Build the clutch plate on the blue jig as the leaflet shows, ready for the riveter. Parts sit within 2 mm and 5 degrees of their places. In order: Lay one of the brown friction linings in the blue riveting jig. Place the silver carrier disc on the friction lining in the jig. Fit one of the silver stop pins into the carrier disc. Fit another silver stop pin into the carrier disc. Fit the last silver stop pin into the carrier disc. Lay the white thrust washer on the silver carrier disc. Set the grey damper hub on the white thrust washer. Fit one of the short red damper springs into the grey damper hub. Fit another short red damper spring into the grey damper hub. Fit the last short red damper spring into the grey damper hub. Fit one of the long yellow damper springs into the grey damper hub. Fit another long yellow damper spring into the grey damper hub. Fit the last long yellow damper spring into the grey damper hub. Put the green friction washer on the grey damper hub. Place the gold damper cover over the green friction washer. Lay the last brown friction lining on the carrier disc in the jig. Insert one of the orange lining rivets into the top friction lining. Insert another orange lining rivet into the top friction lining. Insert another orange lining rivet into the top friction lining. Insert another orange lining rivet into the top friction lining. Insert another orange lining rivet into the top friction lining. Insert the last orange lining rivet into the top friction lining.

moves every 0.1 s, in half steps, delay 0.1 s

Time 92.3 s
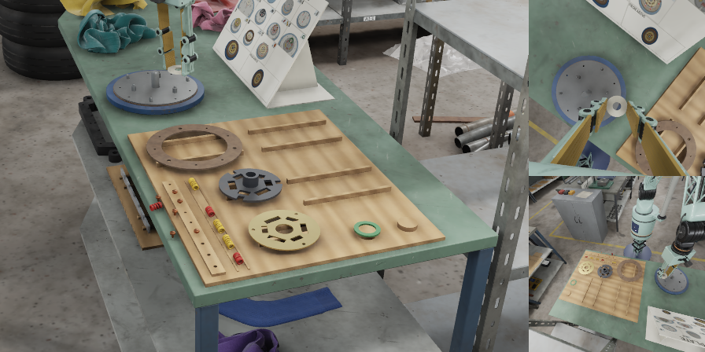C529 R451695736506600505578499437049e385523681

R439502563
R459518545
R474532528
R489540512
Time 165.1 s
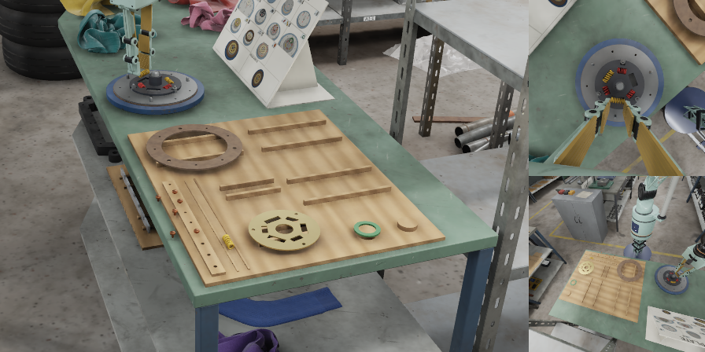C529 R426707757500600500449500414033e377531700

R500508500
R498516500498500498500
R500522500
R500518502
R500514500
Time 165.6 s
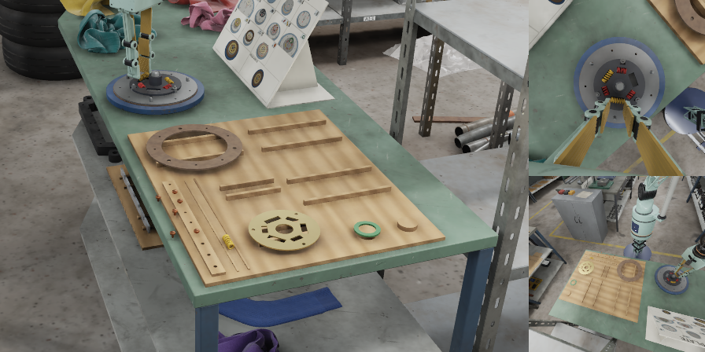C529 R426710757500600499449500414033e378533702

R498510500
hold
hold
R500500500
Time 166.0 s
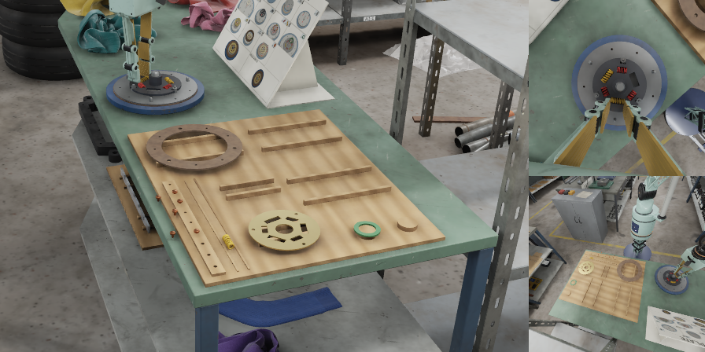C529 R426712757501600500449500414033e378534703

hold
hold
R500500500500500500510
R500500500500500500506
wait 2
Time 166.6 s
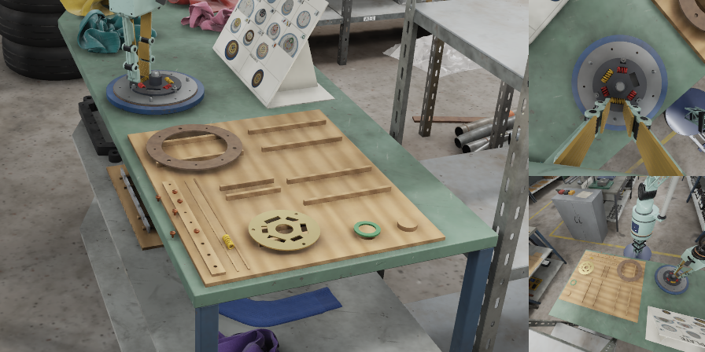C529 R426712757501600500449500414036e378534703

hold
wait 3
R500486500500500500504
R500470498
R504448489500498500500
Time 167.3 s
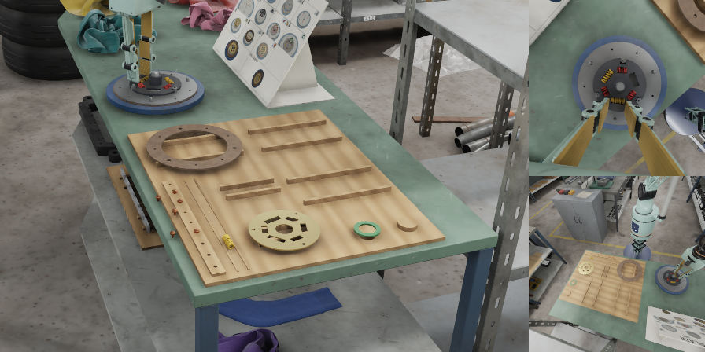C529 R426711757501600500449500414043e378533702

R509438477500496500500
R517444456500494502500
R523460435500490502500
R531482414500488502500
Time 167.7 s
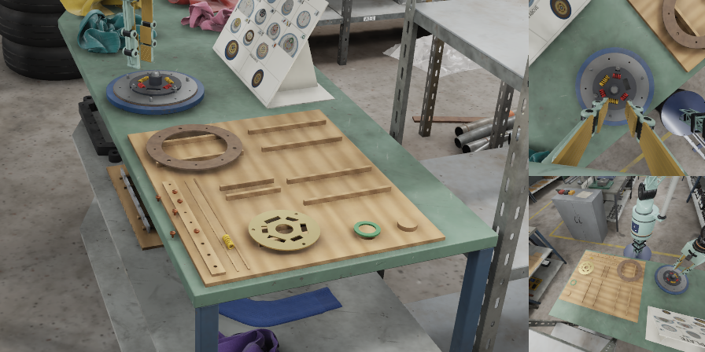C529 R428699751501600500452500412043e375526695

R534494399500486500500
R537502393498486500500
R537504393498484500500
R538504391496484501500
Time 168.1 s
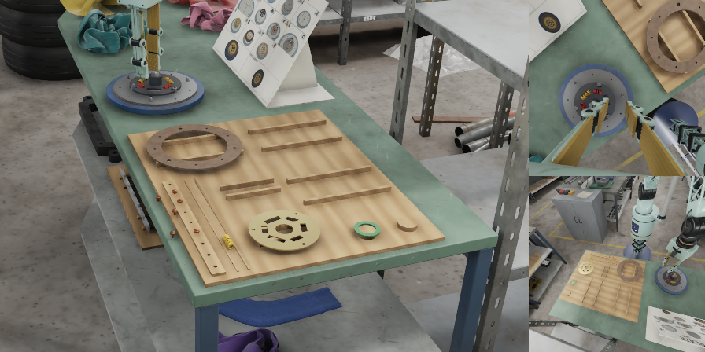C529 R435698730501600501461502408043e379520683

R538502391496484501500
R538502391496484499500
R538502391496484499500
R538504391496486499500
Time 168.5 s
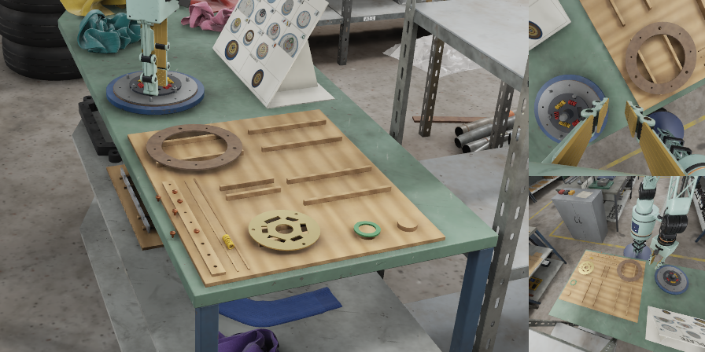C529 R442698708500600501473501404043e385518670

R538504391496486499500
R537504393496484499500
R539502394496484499500
R540502392496486499500
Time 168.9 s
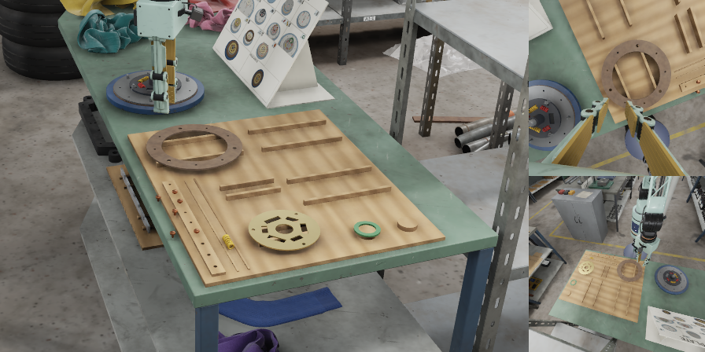C529 R450699686500600502484502401043e391516657

R538502391496486499500
R538504391496484499500
R539504394496484499500
R540502392496484497500
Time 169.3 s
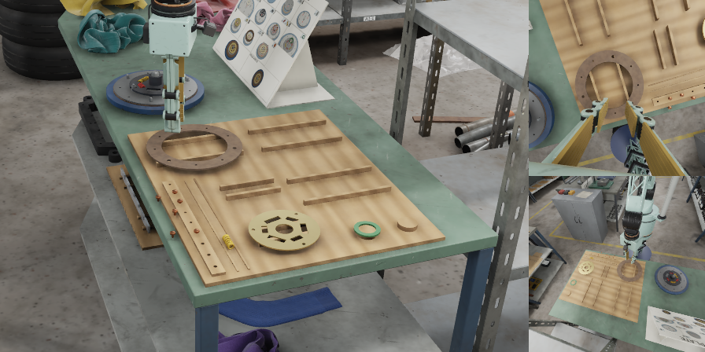C529 R458700663499600502495502400043e396516644

R540502392496484497500
R538502391496486499500
R540504392496486499500
R538504391496484499500
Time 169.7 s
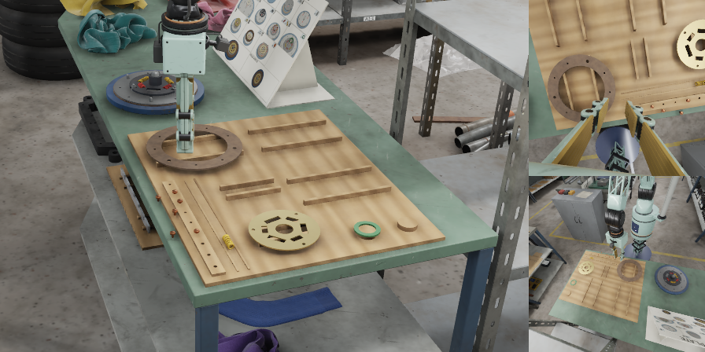C529 R467700638500600502507502400043e402517627

R538504391496484499500
R540504392496484499500
R540504390496486497500
R540502390495486497500
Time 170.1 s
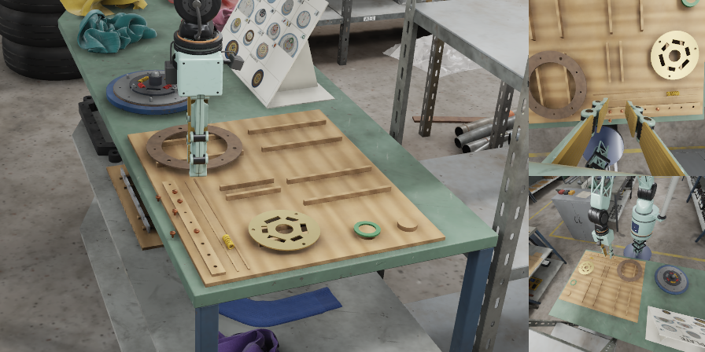C529 R473701619499600502518502402043e405519617

R538504391494484499500
R539504394496484499500
R539504394496486499500
R536504403496486497500
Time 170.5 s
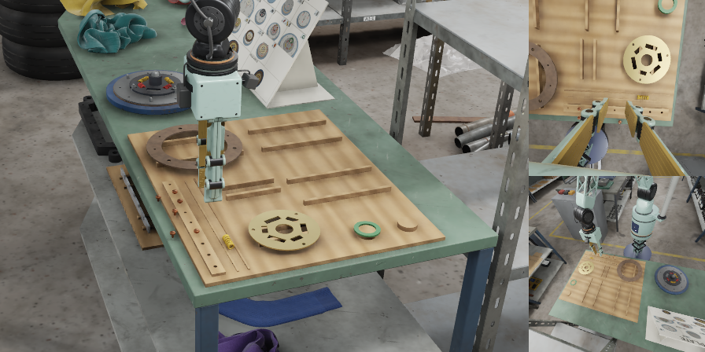C529 R481701596499600502528502404043e409523603

R530510420496488497500
R520524443496492497500
R513534466
R507540485496498499500
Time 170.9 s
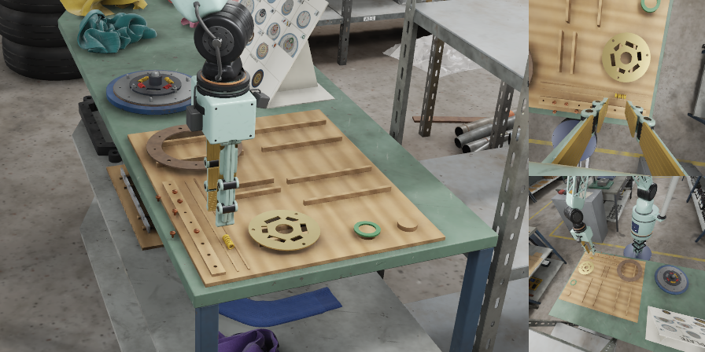C529 R486704581500600502536502407043e413527593

R503536496
R502522500
hold
hold
